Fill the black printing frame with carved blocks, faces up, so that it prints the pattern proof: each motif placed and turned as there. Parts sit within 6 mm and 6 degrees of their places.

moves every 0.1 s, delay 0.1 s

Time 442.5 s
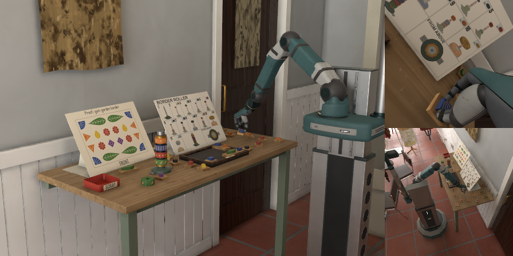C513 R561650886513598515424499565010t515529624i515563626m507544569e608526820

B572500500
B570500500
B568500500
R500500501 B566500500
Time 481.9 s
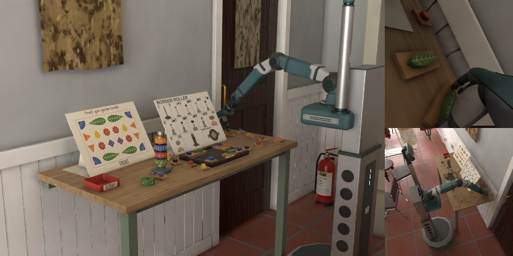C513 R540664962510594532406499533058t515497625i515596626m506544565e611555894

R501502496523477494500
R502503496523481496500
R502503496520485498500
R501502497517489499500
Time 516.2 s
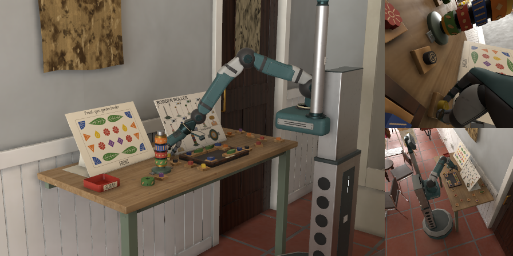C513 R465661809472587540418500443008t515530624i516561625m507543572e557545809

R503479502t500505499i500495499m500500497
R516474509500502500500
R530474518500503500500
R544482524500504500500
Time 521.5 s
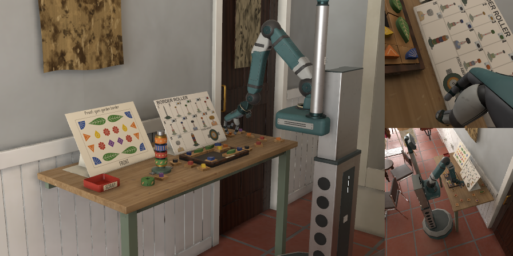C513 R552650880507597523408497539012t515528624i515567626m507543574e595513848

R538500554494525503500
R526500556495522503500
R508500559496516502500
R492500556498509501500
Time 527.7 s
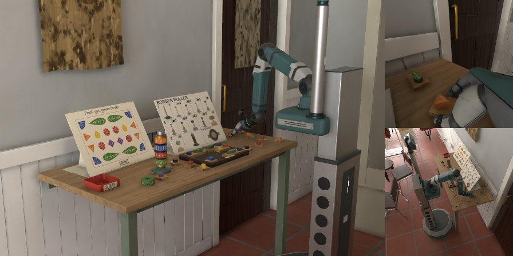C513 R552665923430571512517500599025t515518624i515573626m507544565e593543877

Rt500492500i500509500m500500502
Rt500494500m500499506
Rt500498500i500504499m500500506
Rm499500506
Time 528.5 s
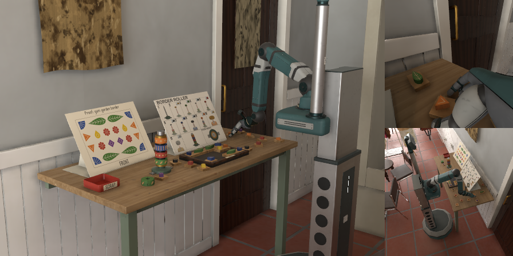C513 R552663923430571512517500599035t515512624i515581625m506543573e594540876

R500481500
R500480500
R500484500
R500488500
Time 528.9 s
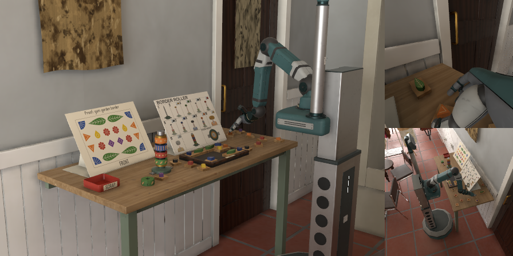C513 R552656923430571512517500599035t515512624i515581625m506544574e596535873

R500492500
hold
hold
hold
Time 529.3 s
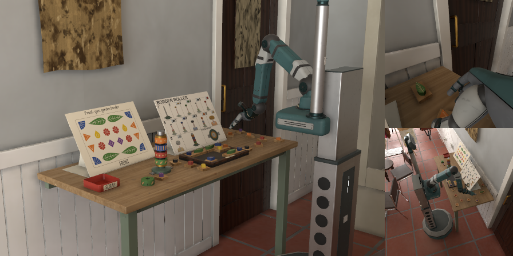C513 R552652923430571512517500599035t515512624i515581625m506544574e597532872

Rt500499500i500501501m500500501
Rt500494501i502508502m500501512
Rt500486501i505514501m499514534
Rt500480499i506520499m499537546
Rt500482497i506514498m501557536
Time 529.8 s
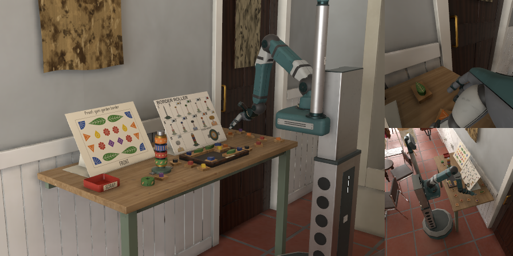C513 R552652923430571512517500599053t515503625i518592627m505549599e597532872

Rt500489498i504510498m502544517
Rm501526502
Rt500498500m500512500
Rm500507499
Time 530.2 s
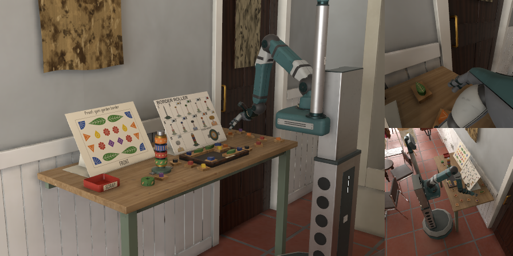C513 R552652923430571512517500599096t515488623i523604625m506603626e597532872

hold
R500500500501499498500t500511502i501488501m500489500
R500499501501496495500t500511501m500488500
R499498502501493489500t500514501i500489500m500488500
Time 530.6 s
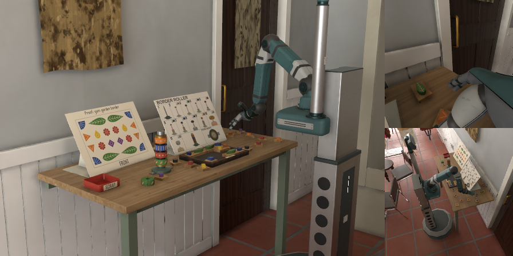C513 R552653923432572512516499599090t515493624i524597626m506600625e597531872

R499498502501490484500t500511500i500491499m500488500
R499498502502486480500t500511500i500490500m500488500
R499498503502483478500t500512500i500489500m500488500
R499498503501482478500t500511500i500488500m500488500
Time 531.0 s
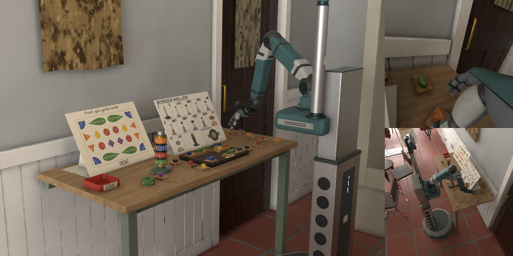C513 R553652924455589501493495600058t515510625i524583626m506583625e599526868

R499498503501482480500t500510500i500489500m500488500
R499498502501485484500t500509500i500489500m500489500
R499499501500489489500t500509500i500494500m500495500
R500499501500494494500t500503500i500496500m500496500
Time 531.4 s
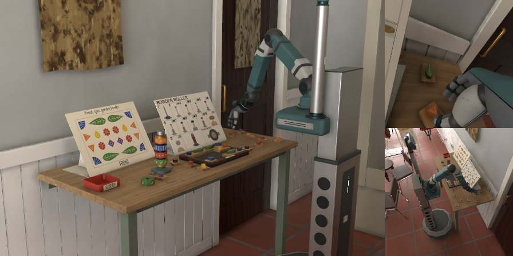C513 R553652924477597495472498596035t515520625i524570626m506571625e600524867

R500499501500498498500t500504500
Rt500503499i500497499m500497499
Rt500502500i500500499m501500500
Ri500501500
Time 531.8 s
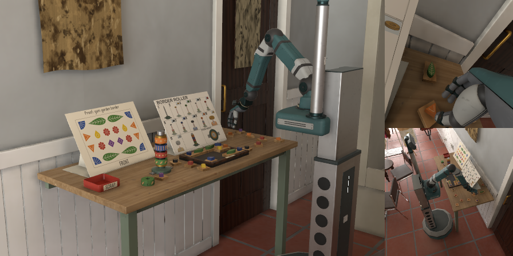C513 R553652924480598494468499595027t515525624i524567625m506568625e600524866

R497503498500499500500m500501500
R493507496
R491511496500499500500
R493513497500499500500
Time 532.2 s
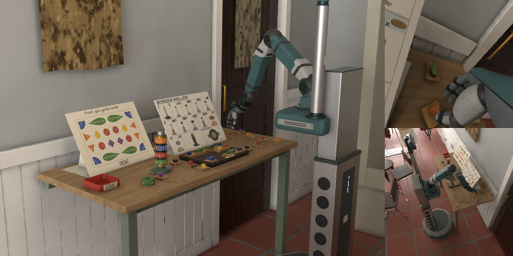C513 R551654923480598494467500594028t515525625i524569625m506568625e598525867

R496513498
R498511499
R499509500
R499508500500500500500
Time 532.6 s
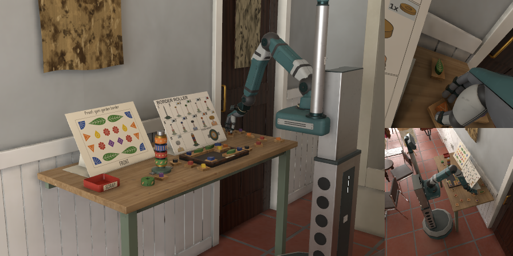C513 R550659923480598493466500594028t515525625i524569625m506568625e596529869

R500505500
hold
hold
Rt500506500i500495500m500496501
hold
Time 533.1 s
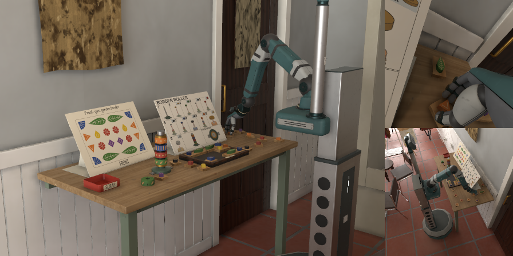C513 R550661923480598493466500594028t515525625i524569625m506568625e595531870

Rt500506500i500495500m500495500
Rt500506500i500494500m500494500
Rt500501500i500495500m500494500
Ri500494499m500494499
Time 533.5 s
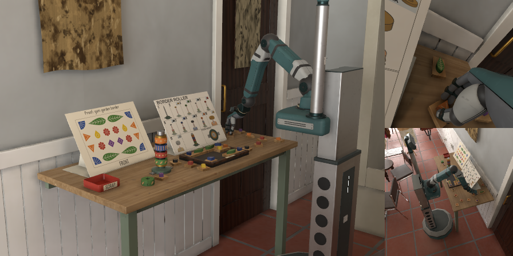C513 R550661923480598494466499594018t515531625i524563626m507565626e595531870

Ri500494499m500494499
Ri500495500m500499499
Ri500496500
Ri500496500
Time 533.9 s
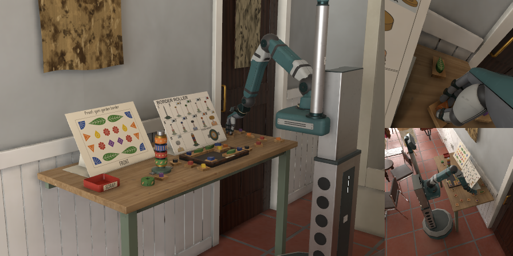C513 R550661923480598493466500594012t515530625i524555625m507560625e595531870

Rt500505499i499499500m500499500
Rt500507498i499499499m500498499
R500498500
R499490500i500498499m500497500
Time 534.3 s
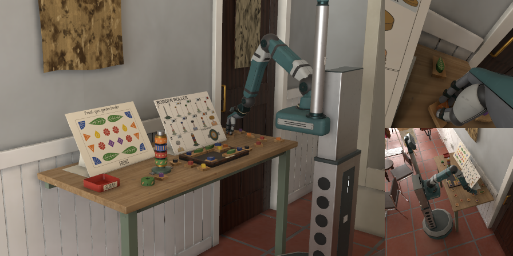C513 R550661923480598493466500594011t515532625i524555625m507560625e595531870

R501480498m500496499
R510473487
R520473473
R524483459500499500500
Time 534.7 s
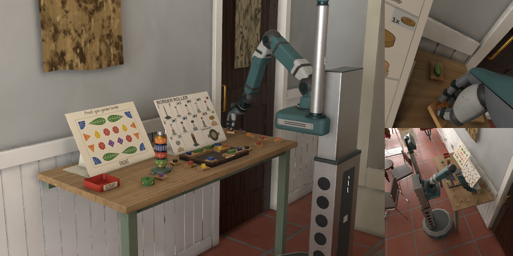C513 R553652919480598494466499594010t515533624i524555625m507559625e600521863

R520494449500497500500
R500499445500492500500
R478501445499487500500
R464501447499485500500
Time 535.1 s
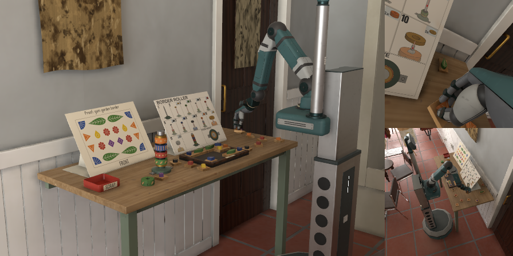C513 R557649897480598493458499591010t515532624i524555625m507559625e598515854

R459501448499484500500
R459500446499483500500
R461500444500483500500
R465500442500484500500
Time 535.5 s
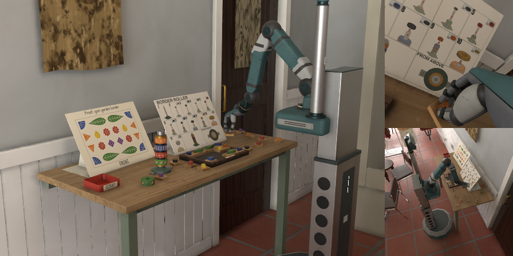C513 R542649878483598488440499580010t515533624i524555625m507559625e592514847

R468501440499484500500t501504499i499497499
R472500437499484500500
R476500436499484500500
R480501434500483501500
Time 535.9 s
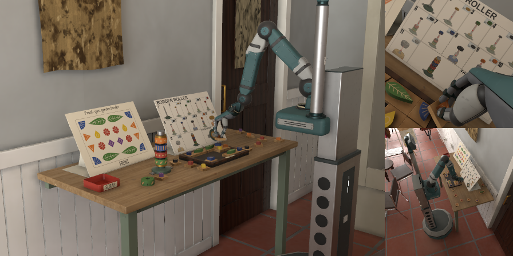C513 R528649850487598484421500561010t515532624i524555625m507559625e584514832

R483501433500483501500
R488501433499484500500
R490500433499484500500
R486500434499484500500
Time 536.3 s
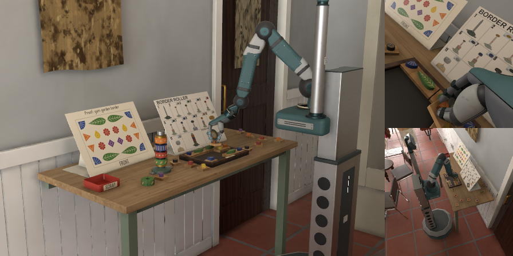C513 R522649827491598482410499543010t515532624i524555625m507559625e580515822

R478501439499486500500
R464501455499490500500
R454500473500495500500
R459499486
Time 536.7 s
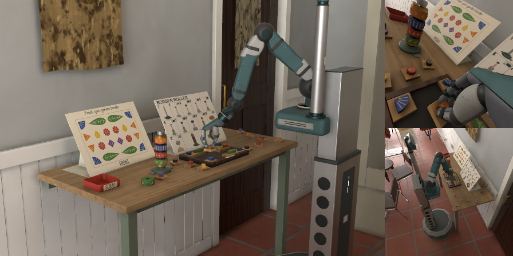C513 R512649803495598481403500524010t515532624i524555625m507559625e577517811

R472499493500499501500
R486499497500500501500
hold
R499500500
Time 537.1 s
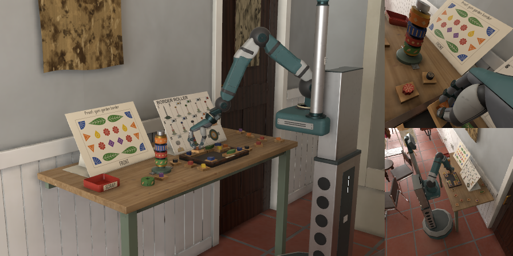C513 R499649800495598480402500522010t515532624i524555625m507559625e573521809

hold
R500501500
R502505502499502501500
R503510504498503501500
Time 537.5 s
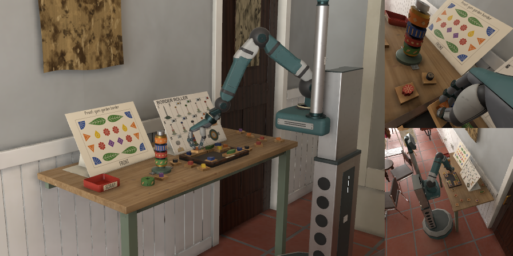C513 R499650800495598480403499522010t515532624i524555625m507559625e573522809

R501513503
R500512501
R499510500
R499508500
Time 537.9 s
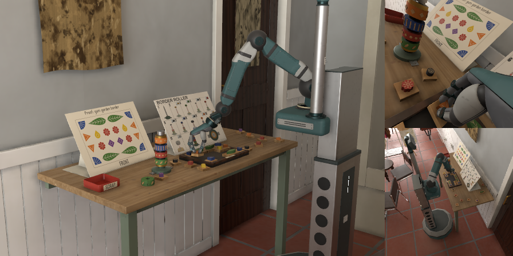C513 R499656801494597479403499525010t515532624i524555625m507559625e569526810

R498506501
R497504501
R497503500
R498503500
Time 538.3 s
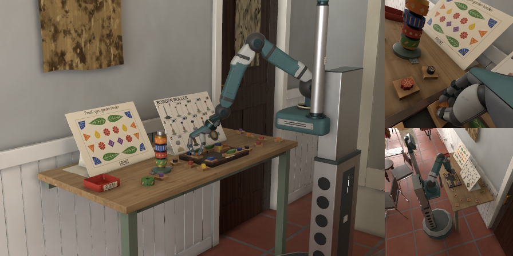C513 R498657801494597479403499525010t515532624i524555625m507558625e568527810

hold
hold
R499500500500500500500
hold
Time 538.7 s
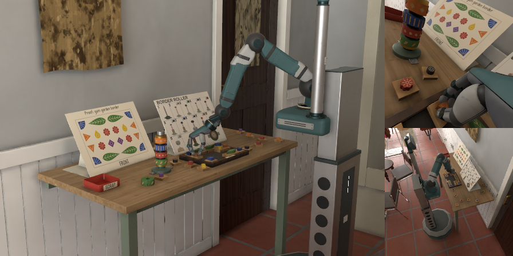C513 R498657801493597479403498525010t516531624i524554625m507558625e568528810

hold
hold
R500500500
hold
hold
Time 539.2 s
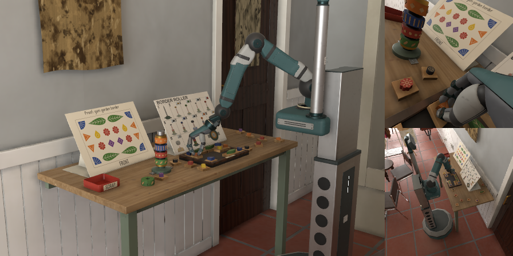C513 R498657801493597479403498525010t516531624i524554625m507558625e568528810

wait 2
Rt500503500i500499500m500499500
Rt500499500i500501500m500501500
Rt500497500i500502500m500503500
Rt500496500i500505500m500505500
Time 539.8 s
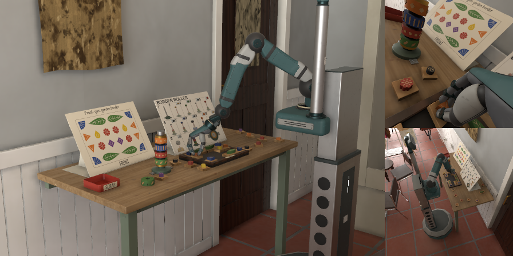C513 R498657801493597479403499525011t515530625i524555625m507558625e568527810

Ri500504500
hold
Rt500501500m500504501
hold
R499499500m500504501
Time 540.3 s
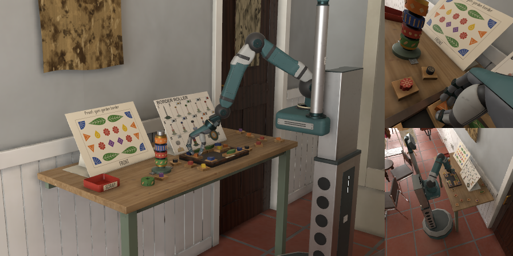C513 R498657801493597479403498525017t515527625i524559625m507560624e568527810

R499497499m500505502
R500492499
R500487499
R500486500i500504500m500499500
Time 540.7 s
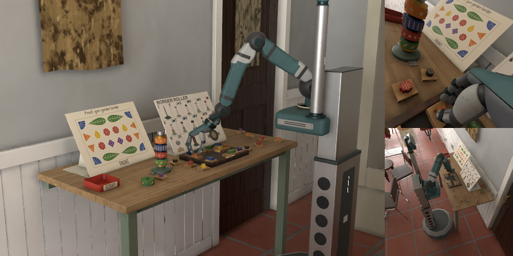C513 R498654801493597479403499525019t515528625i524559625m507565626e570525810

R500488500t500501500
R501493500i500504500
hold
hold
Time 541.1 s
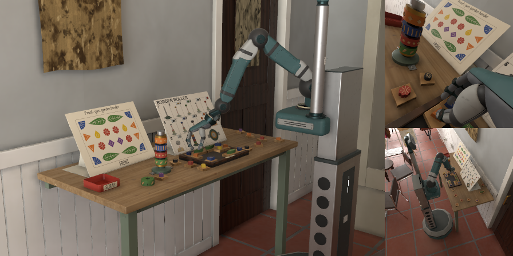C513 R498650801493597479403498525020t516529625i524563625m506564625e572523810

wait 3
Rt499499500i499503501m500499499
Rt499489502i498514503m499491492
Rt499474502i496528502m499481475
Rt500466499i494534498m499482460
